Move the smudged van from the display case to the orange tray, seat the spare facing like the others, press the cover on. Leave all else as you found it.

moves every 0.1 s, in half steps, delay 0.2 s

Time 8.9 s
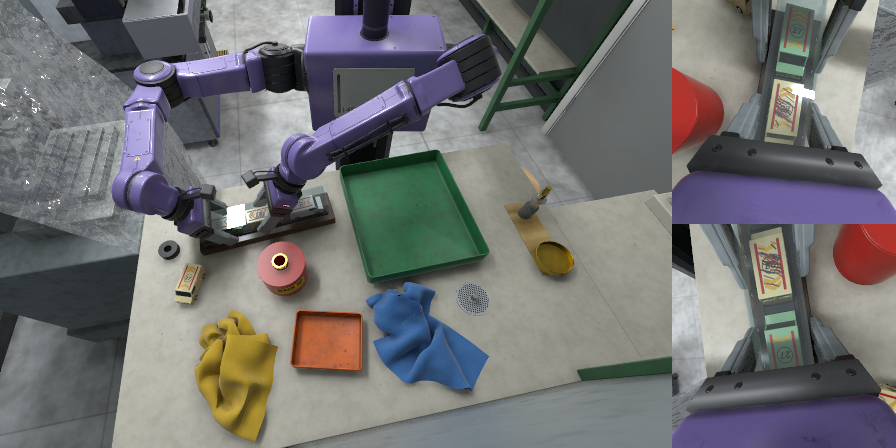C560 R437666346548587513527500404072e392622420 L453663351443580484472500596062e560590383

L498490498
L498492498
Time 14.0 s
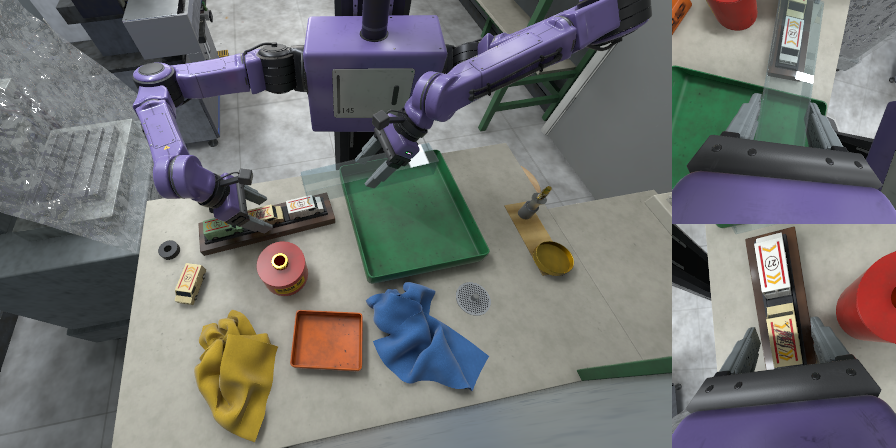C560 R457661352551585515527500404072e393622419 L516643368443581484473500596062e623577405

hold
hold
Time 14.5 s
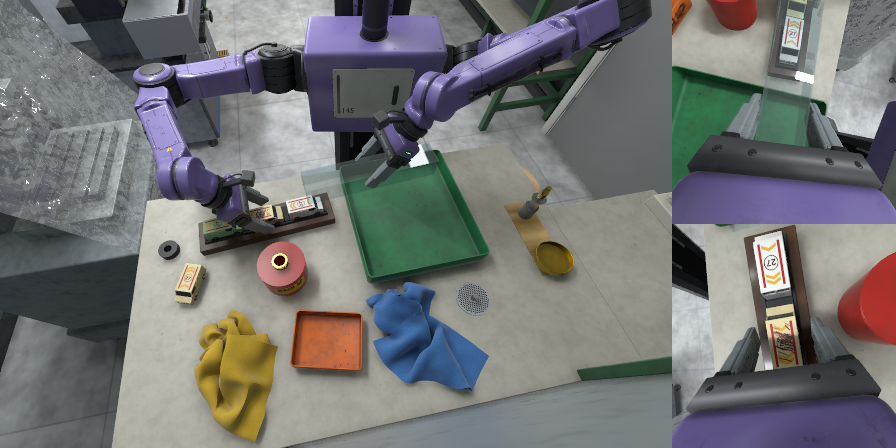C560 R458662352551585514527500404072e393622419 L516643368443581484473500596062e623577405

R500500500500500500462
R500498500
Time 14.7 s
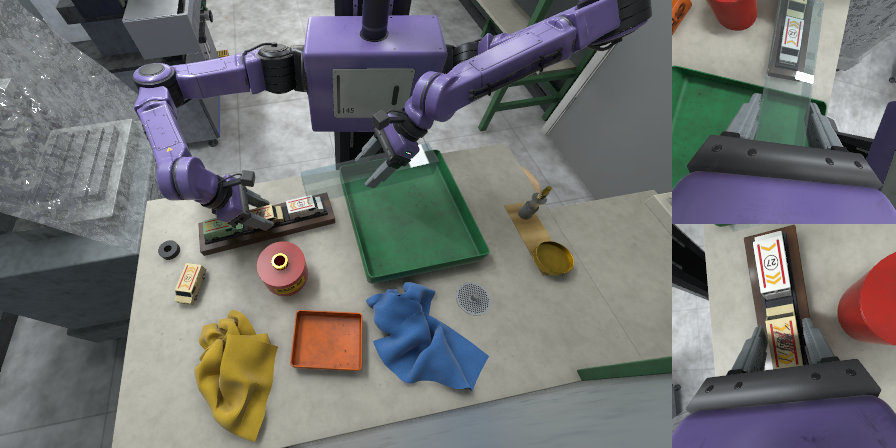C560 R458662352551585515527500404037e393622419 L516643368443581484473500596062e623577405

R500484500
R500468500
R500444500
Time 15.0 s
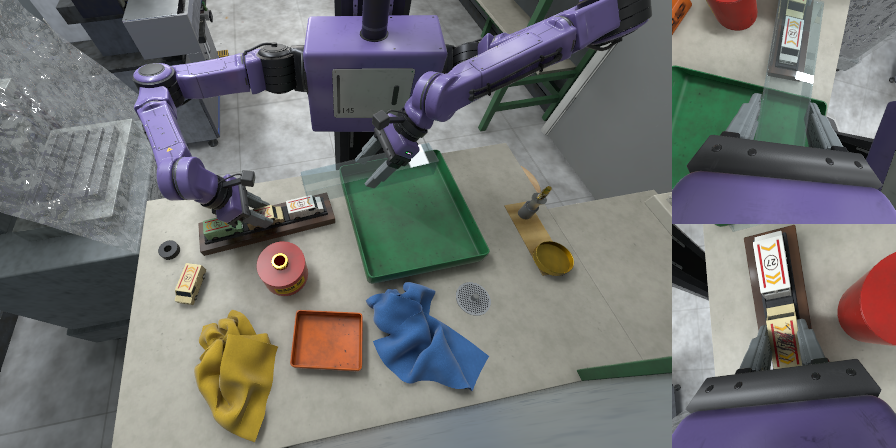C560 R458662352551585515527500404037e393622419 L516643368443581484473500596062e623577405

R502428498
R508422488500506500500
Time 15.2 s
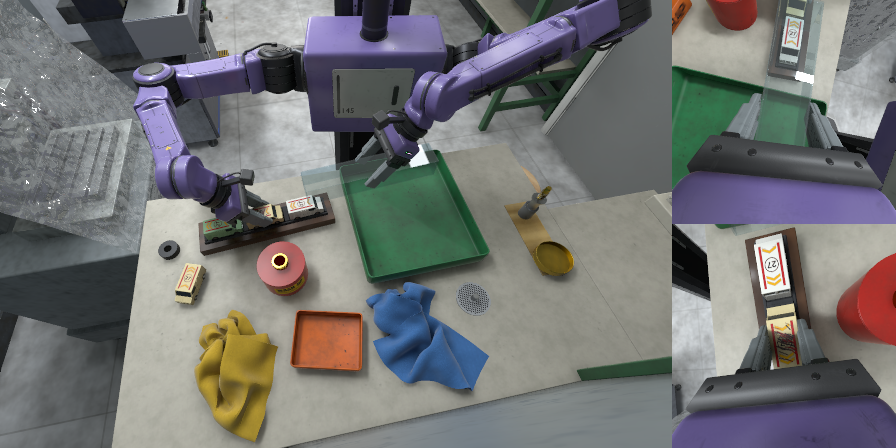C560 R458660352551585515527500404037e393622419 L516643368443581484473500596062e623577405

R517424472500512500500
R529424451500522500500
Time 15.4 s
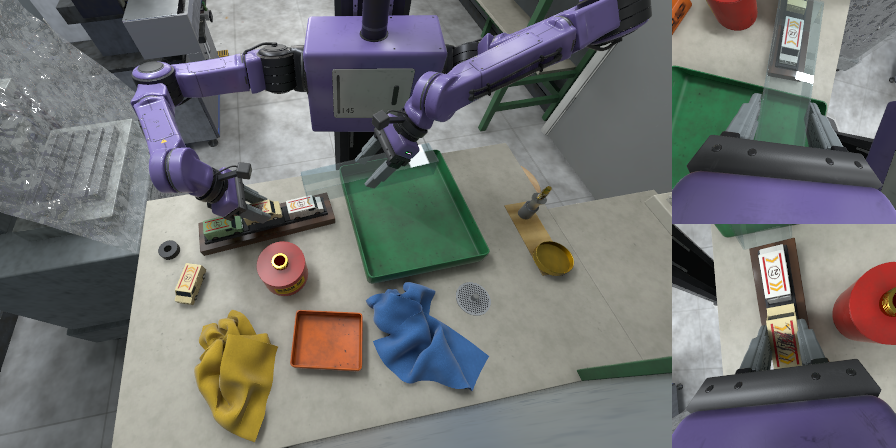C560 R458655352551585514527500404037e393620419 L516643368443581484473500596062e623577405

R540420433500528500500e531476443
R546416421500534500500e538470437
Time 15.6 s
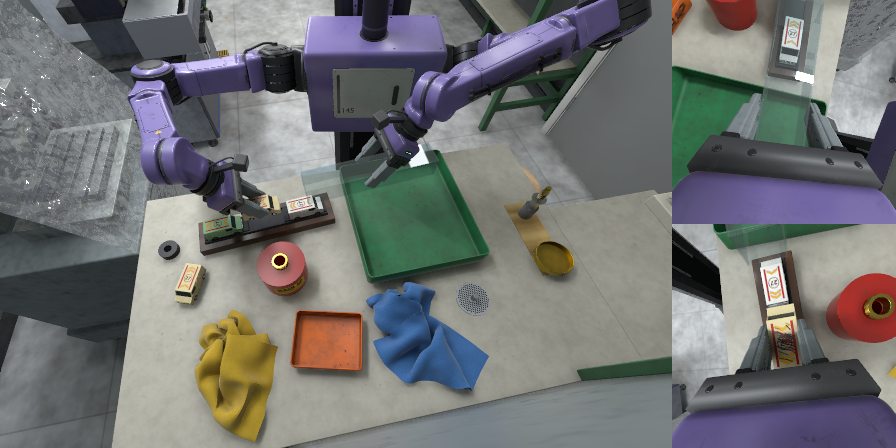C560 R459648350552585513524500403037e394618417 L516643368443581484473500596062e623577405

R550416415500536500500
R552426409498540498500
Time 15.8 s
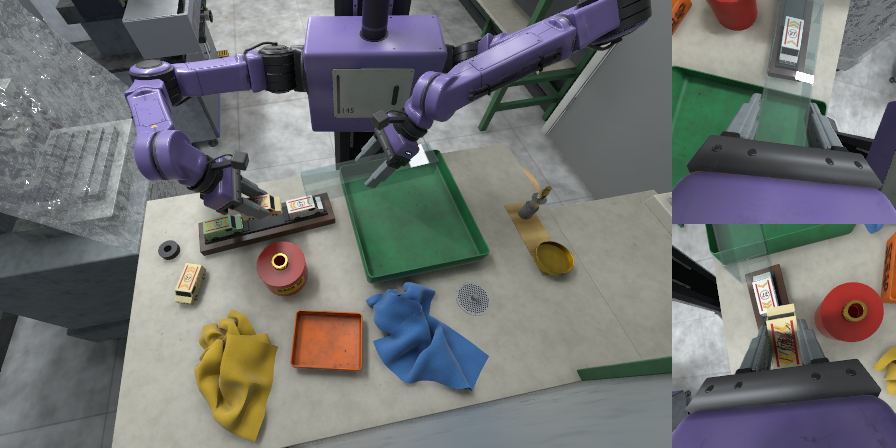C560 R461641345552585509517501401037e397616412 L516643368443581484473500596062e623577405

R555442405498542498500
R557464400498544500500
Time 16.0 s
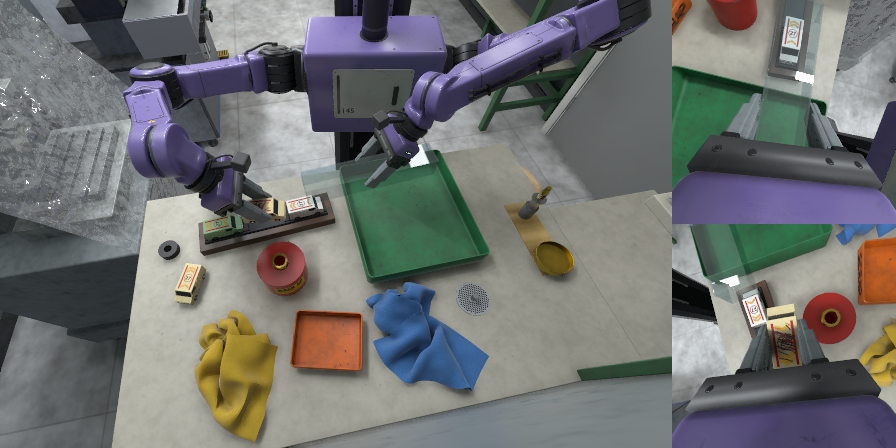C560 R466634338553585505507501400037e400613407 L516643368443581484473500596062e623577405

R559482396498544500500
R559494392498546500500
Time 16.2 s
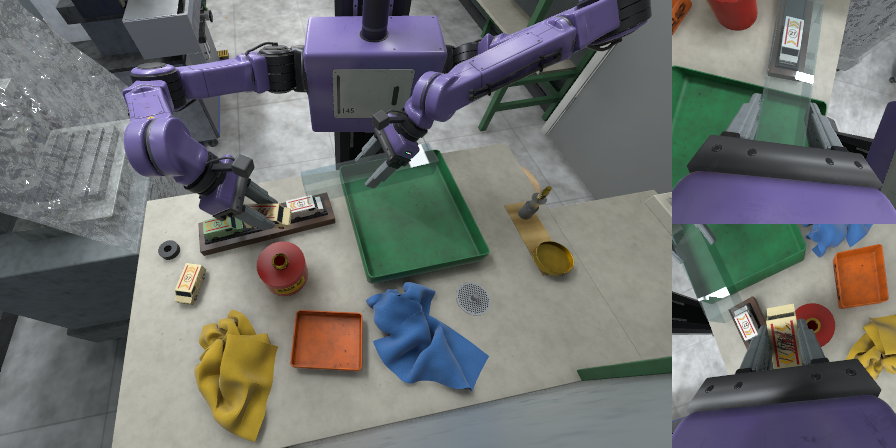C560 R470628330553585498495501400037e405610401 L516643368443581484473500596062e623577405

R559504392498546500500
R557518394498546500500
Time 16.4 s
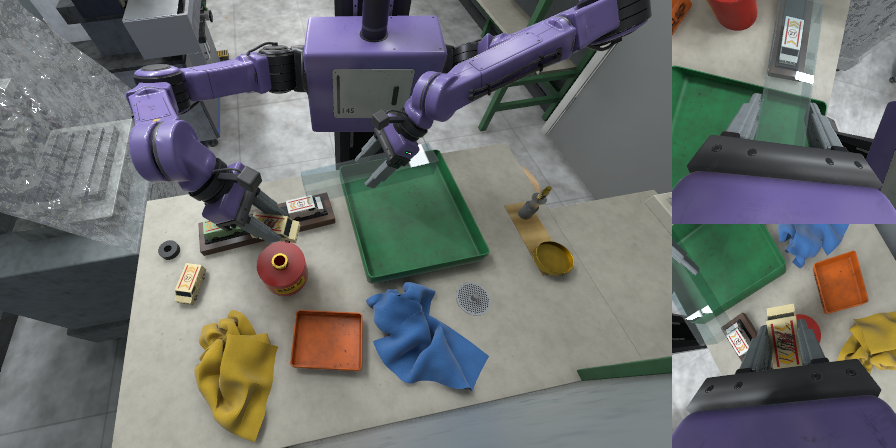C560 R475626321552585492482501402037e410608396 L516643368443581484473500596062e623577405

R555534399498544500500
R551554403496544500500
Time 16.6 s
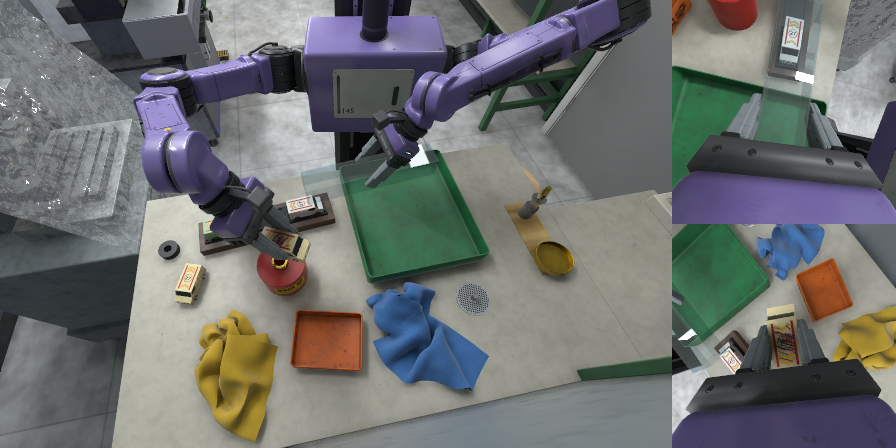C560 R479626314551585486473501404037e416606391 L516643368443581484473500596062e623577405

R548572407498542500500
R546584413498540500500
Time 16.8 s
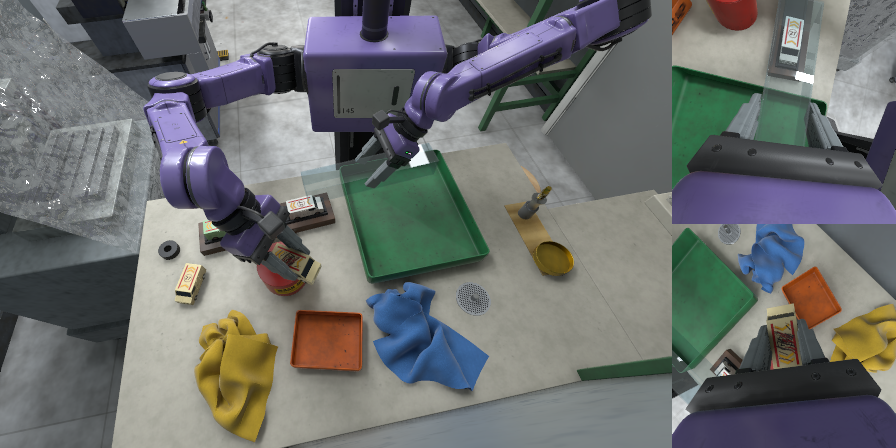C560 R485628303548585478457501410037e422606386 L516643368443581484473500596062e623577405

R542588419498536500500
R536586431498530500500
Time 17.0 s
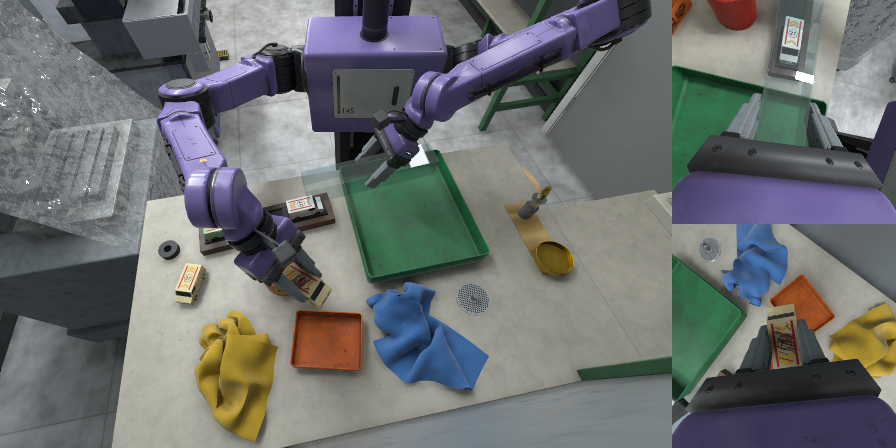C560 R489634295545585472446501416037e427608383 L516643368443581484473500596062e623577405

R527582447498522500500
R515574468498514500500
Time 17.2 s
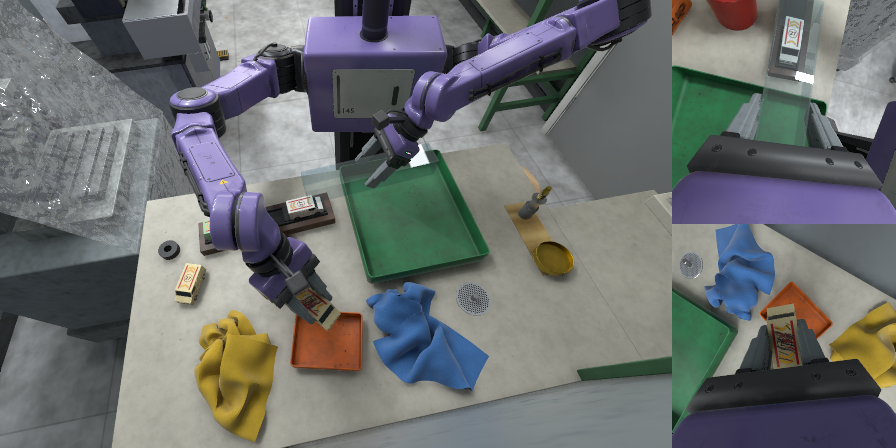C560 R493641288542585468438501422037e432611379 L516643368443581484473500596062e623577405

R508564484498508500500
R502548494
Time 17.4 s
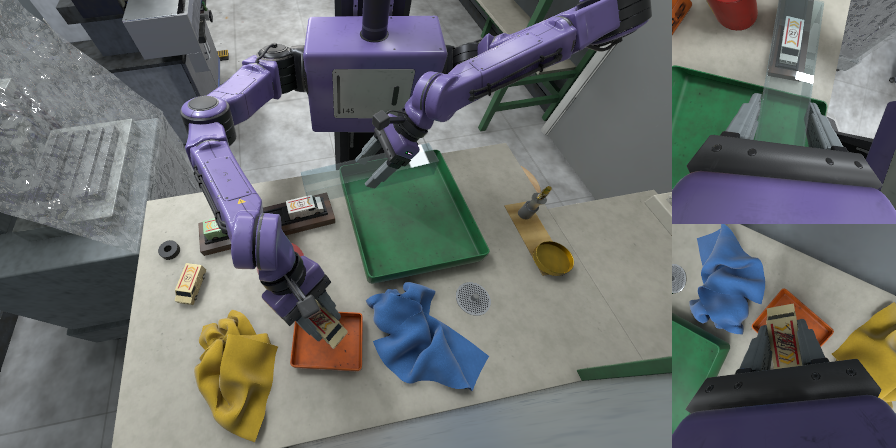C560 R496648283539585465432501427037e437613377 L516643368443581484473500596062e623577405

R500534498
R498520500
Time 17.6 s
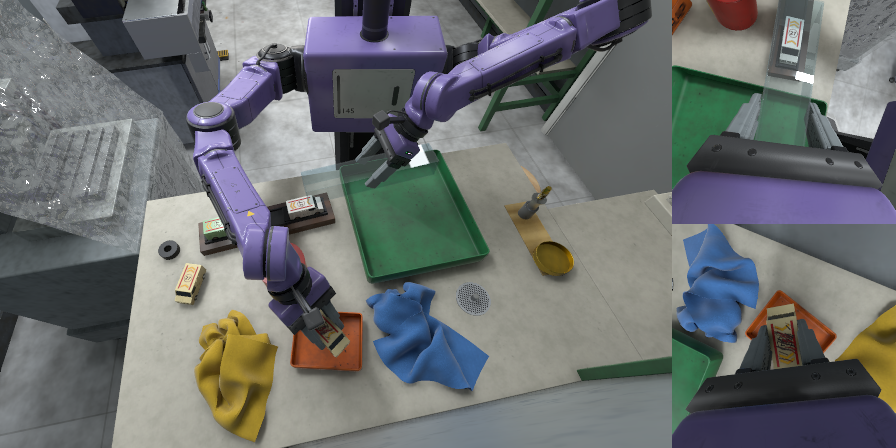C560 R497654281538585463430501429037e438616376 L516643368443581484473500596062e623577405

hold
hold
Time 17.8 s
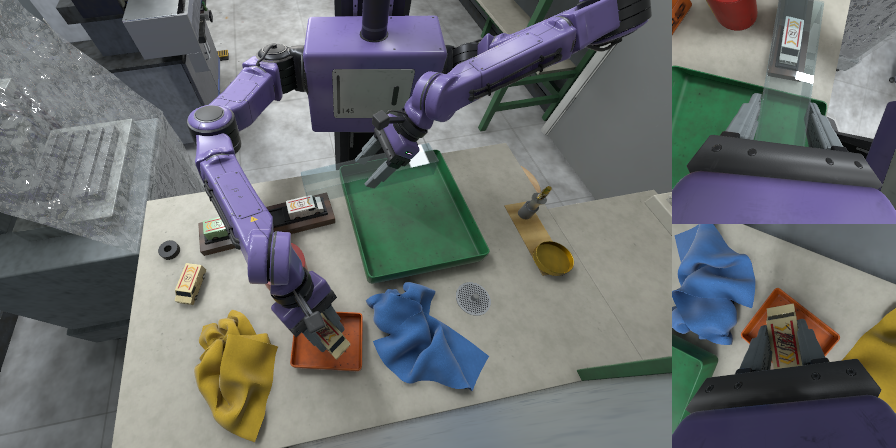C560 R497657281538585463429500429037e437618376 L516643368443581484473500596062e623577405

hold
R500508502
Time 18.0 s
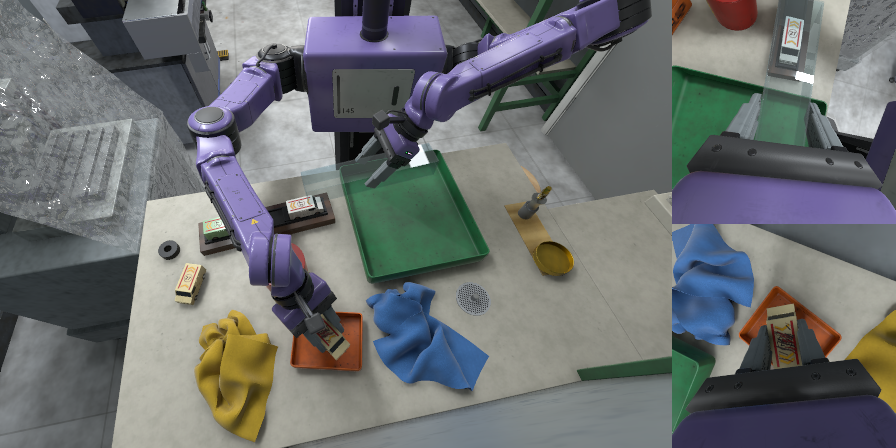C560 R497658281538585463429500429037e437618376 L516643368443581484473500596062e623577405

R500518500
R500532500
R500540500
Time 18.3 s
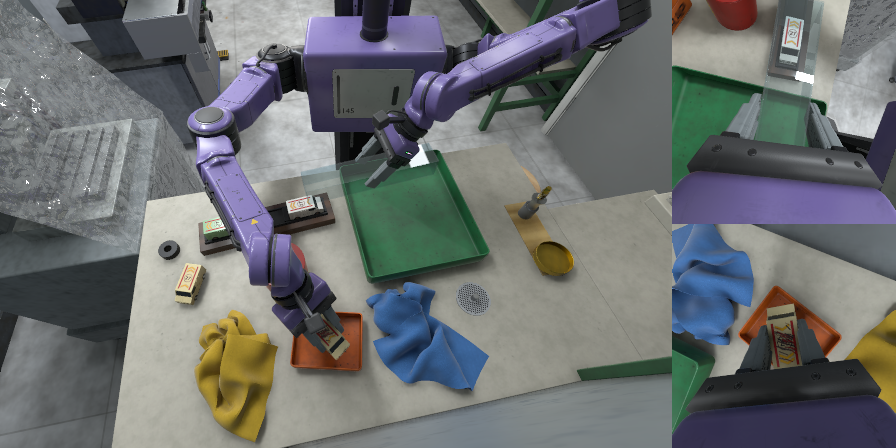C560 R497659281538585463429500429037e437618376 L516643368443581484473500596062e623577405

R500540500
R500534500
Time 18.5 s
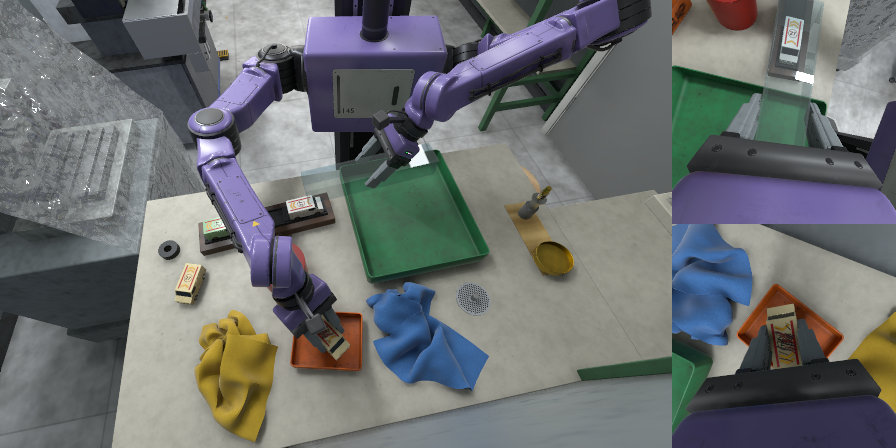C560 R497661281538585463429500429037e437619375 L516643368443581484473500596062e623577405

R500522500
R500516500
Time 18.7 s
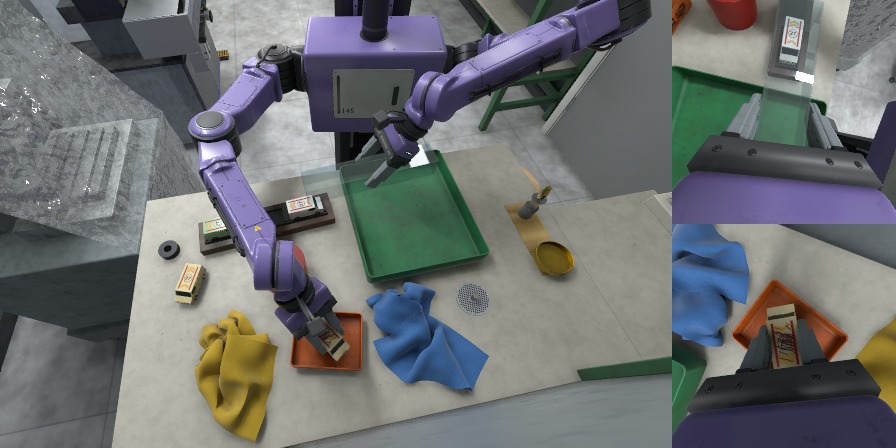C560 R497665281538585463429500429037e437621375 L516643368443581484473500596062e623577405

hold
hold
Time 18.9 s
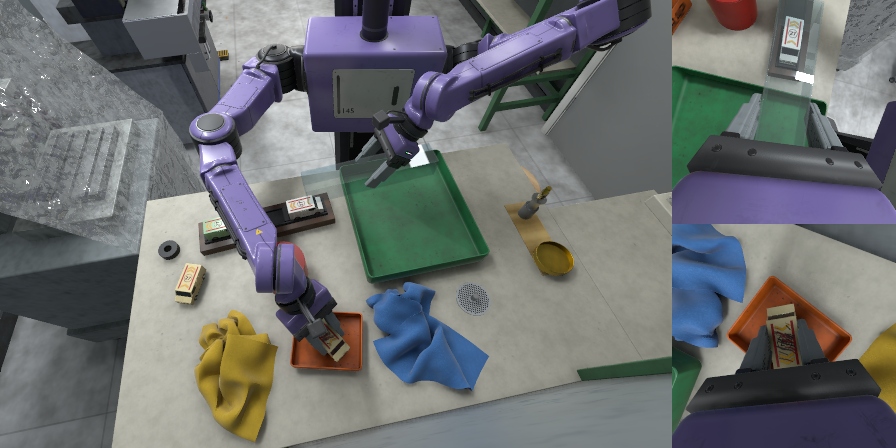C560 R497667281538585463429500429037e436622375 L516643368443581484473500596062e623577405

hold
R500504500500500500525
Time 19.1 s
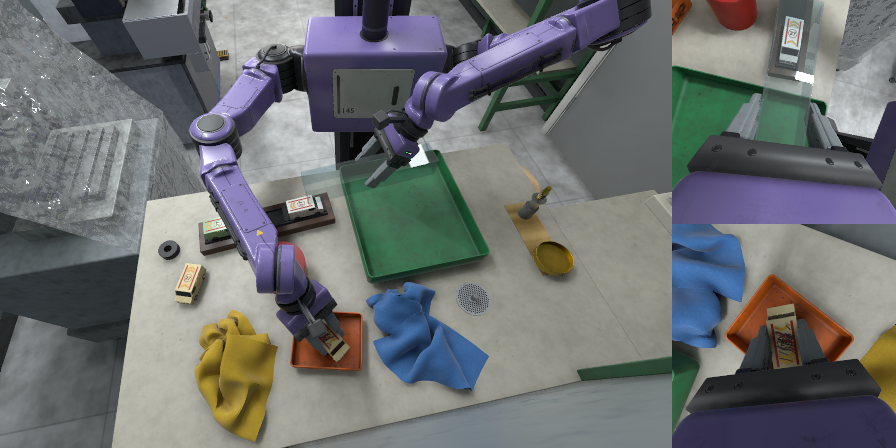C560 R497668281538585462429500429037e436623375 L516643368443581484473500596062e623577405

hold
hold
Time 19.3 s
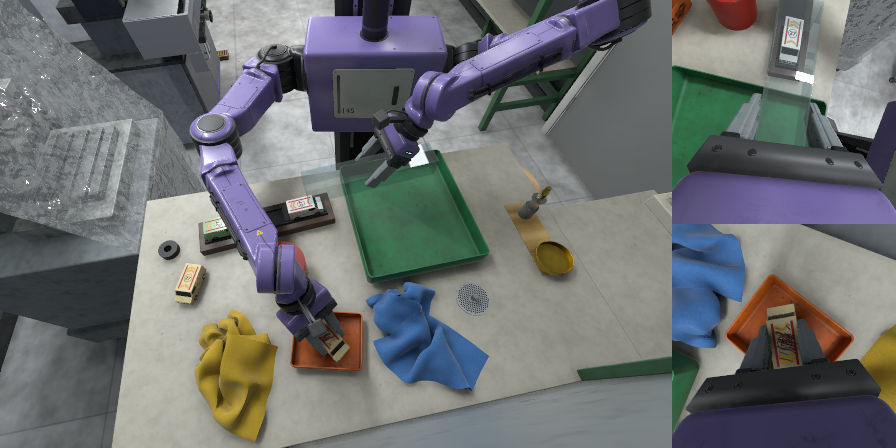C560 R497668281538585462429500429037e436623375 L516643368443581484473500596062e623577405

hold
R500496502
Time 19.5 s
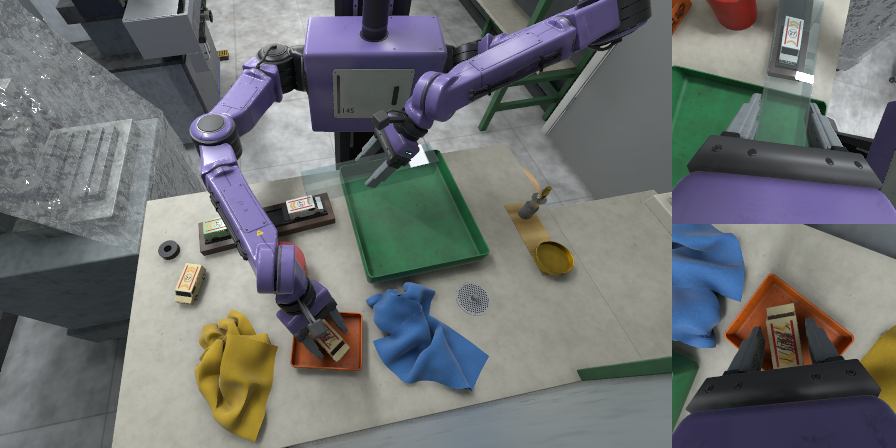C560 R497668281538585462429500429058e436623375 L516643368443581484473500596062e623577405

R498484504
R496466504
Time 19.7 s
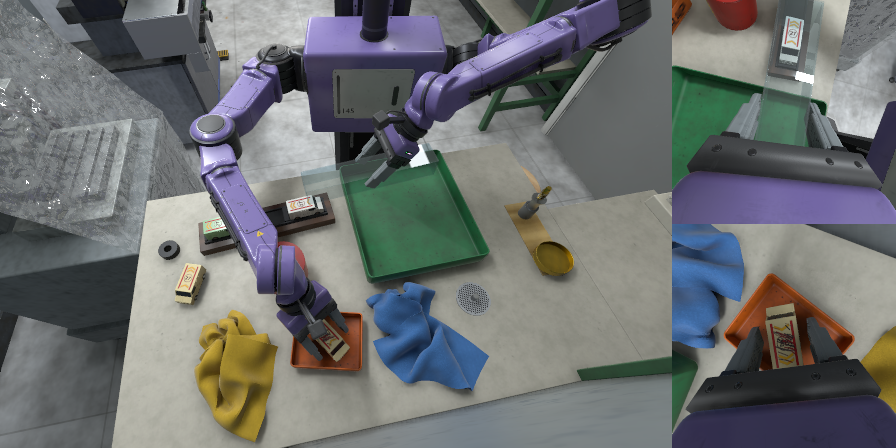C560 R497668281538585462429500429062e436623375 L516643368443581484473500596062e623577405

R492440506
R488420510500502500500
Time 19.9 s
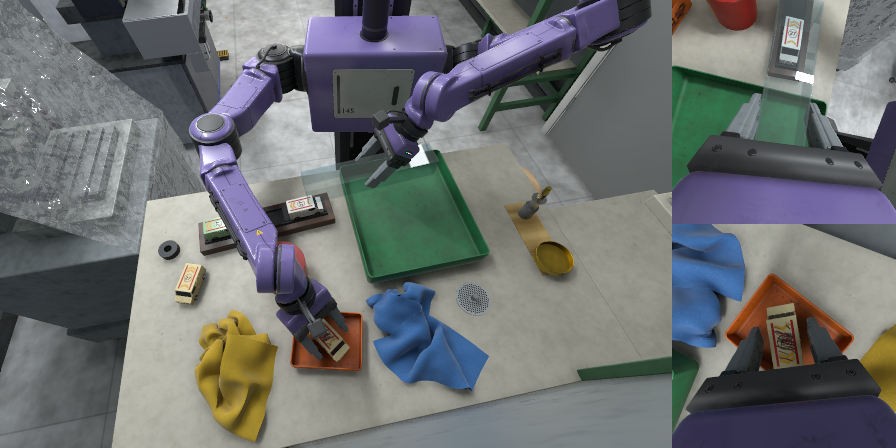C560 R497667281538585462429500429062e436622375 L516643368443581484473500596062e623577405

R474414517500506500500
R457422523500514500500
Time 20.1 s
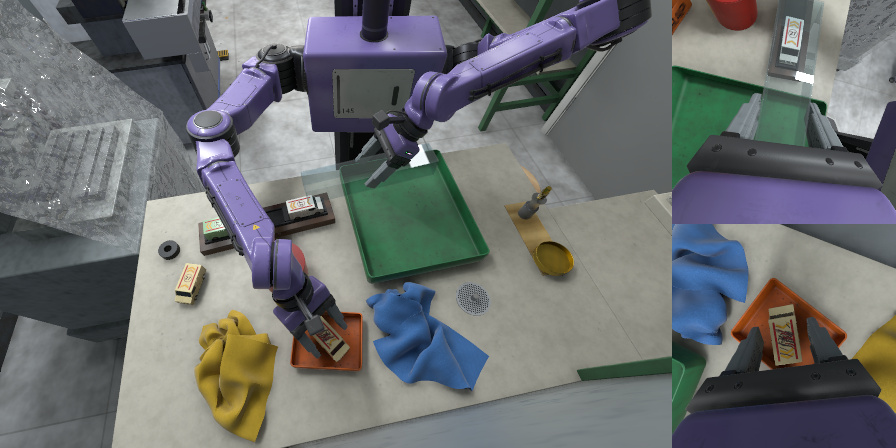C560 R496664281538585462429500429062e436621376 L516643368443581484473500596062e623577405

R429436530500522500500
R405444537498532500500
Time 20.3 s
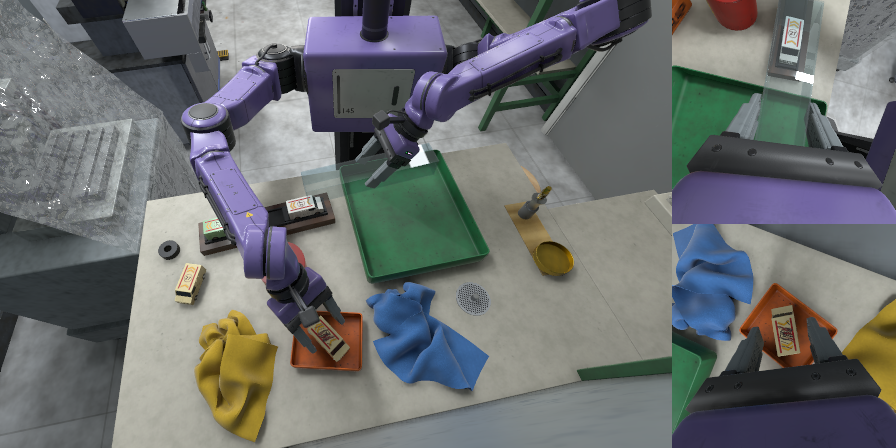C560 R494654283537585461428500431062e434617377 L516643368443580484473500596062e623577405

R387452543498538500500
R379458547498540498500
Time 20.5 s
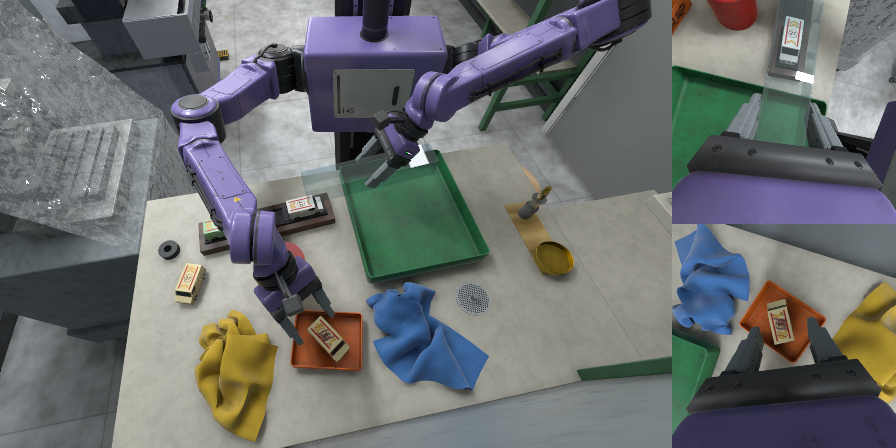C560 R488649285534584459423500436062e430614380 L516643368443580484473500596062e623578405

R375472549498542498500e414496572
R371484551498544498500e420506572
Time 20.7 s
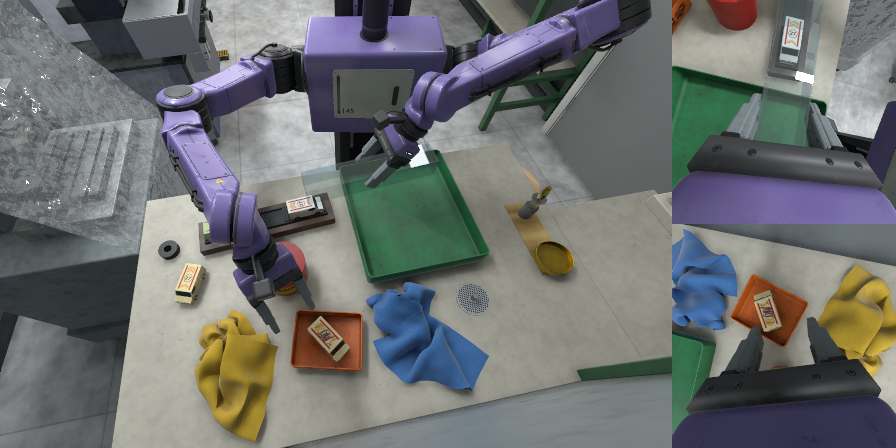C560 R478645289529584454416499445062e422612384 L516643368443581484473500596062e623578405

R369494551498544500500
R367498552498546500500
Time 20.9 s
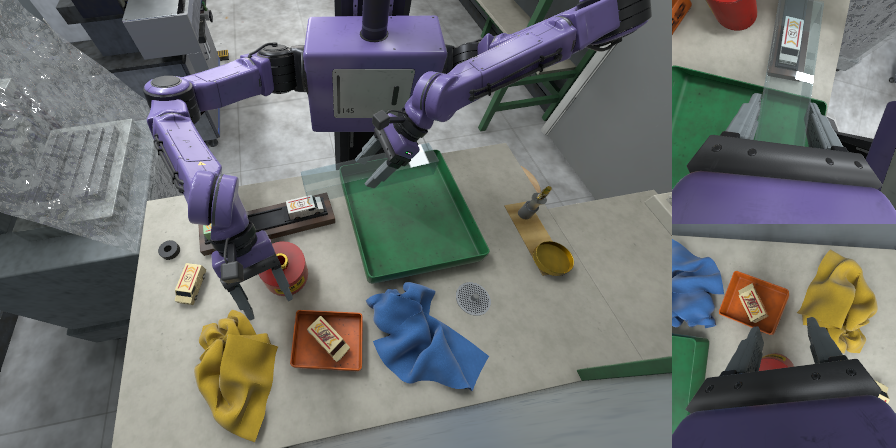C560 R467642293524583450410499456062e414611391 L516643368443580484473500596062e623578405

R367506551498544500500
R369516553498544500500
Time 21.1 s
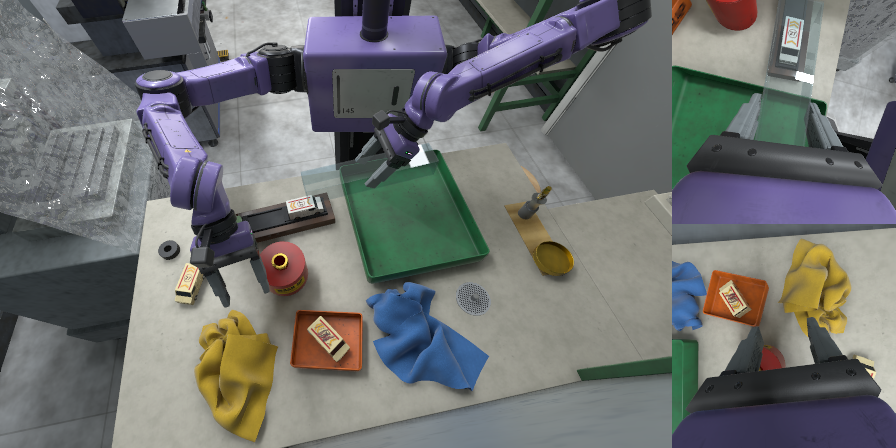C560 R456642298517583446405499468062e407612397 L516643368443581484473500596062e623578405

R373530551498544500500
R377540549498542500500
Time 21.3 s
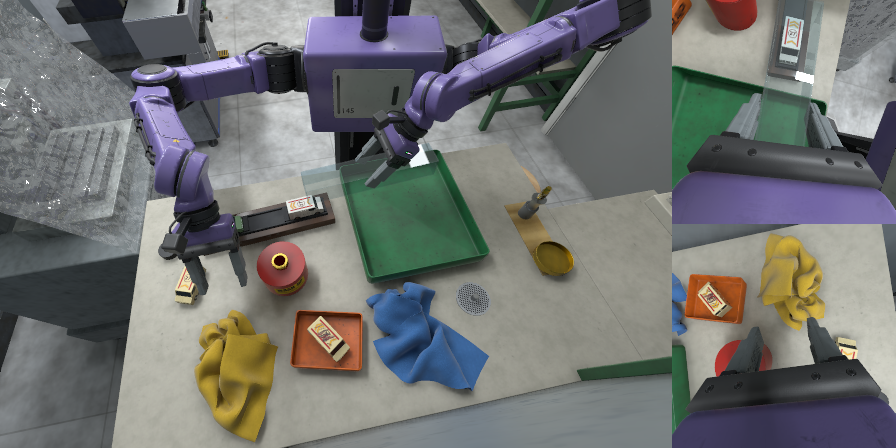C560 R445642302511582444402499481062e402613404 L516643368443581484473500596062e623578405

R387548545498538500500
R401552541498534500500
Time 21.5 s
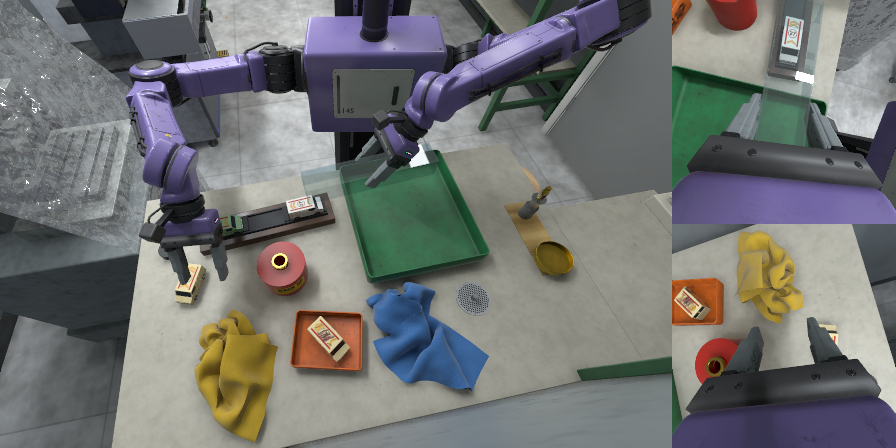C560 R434645306503581442400499493062e398615411 L516643368443581484473500596062e623578405

R431552530500524500500
R458548519500514500500
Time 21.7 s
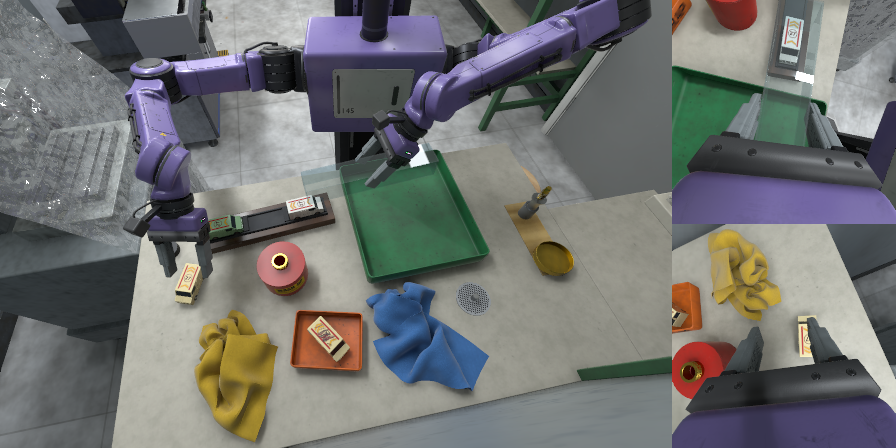C560 R425649310497581441400500505062e394617417 L516643368443581484473500596062e623578405

R480538509500506500500
R492528504
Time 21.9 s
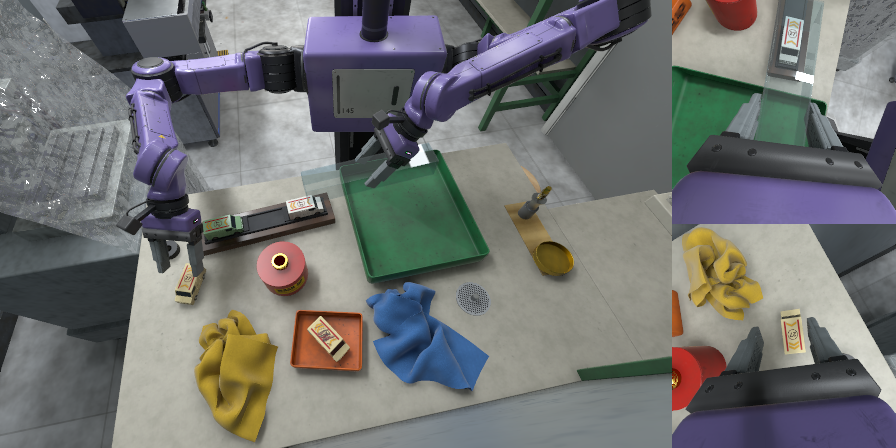C560 R419653313493581442401500512062e392620422 L516643368443581484473500596062e623578405

R498516500
R500510500
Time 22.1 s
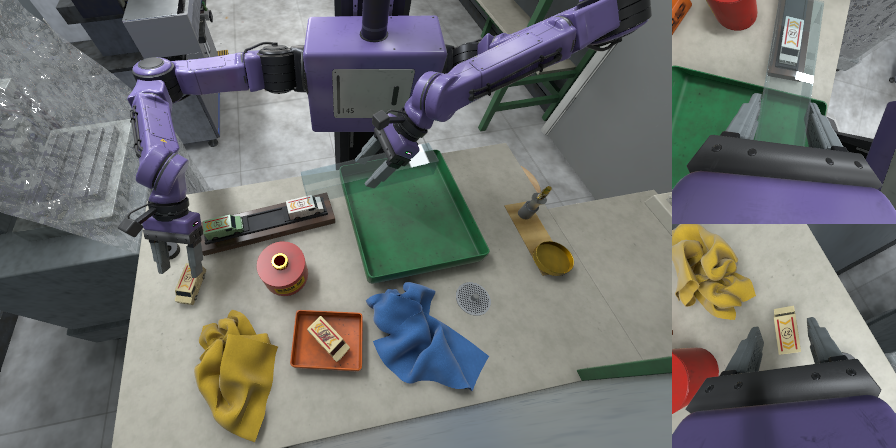C560 R417657313492581442401500513062e392621423 L516643368443581484473500596062e623577405

hold
hold
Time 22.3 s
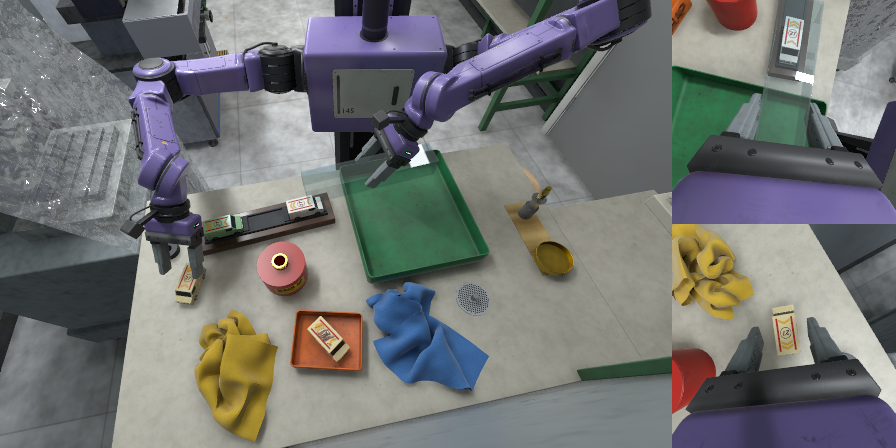C560 R417658313492581442401500513062e392621424 L516643368443581484473500596062e623577405

hold
R500506498
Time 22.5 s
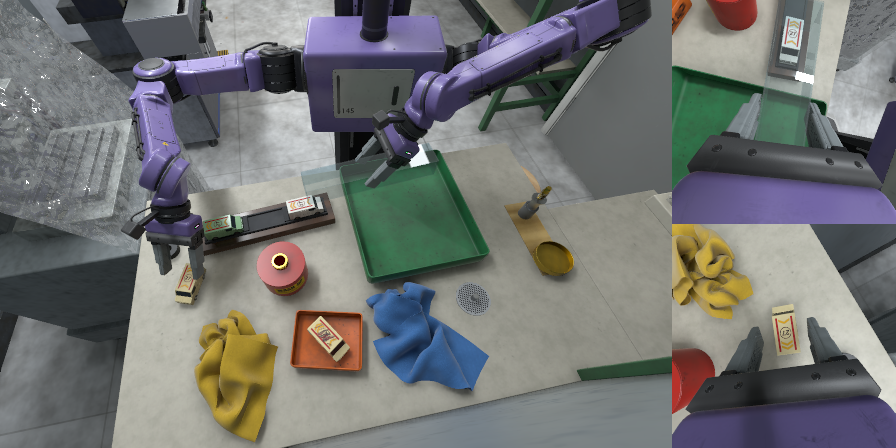C560 R417658313492581442401500513062e392622424 L516643368443581484473500596062e623577405

R500512496
R500524490
R500532486
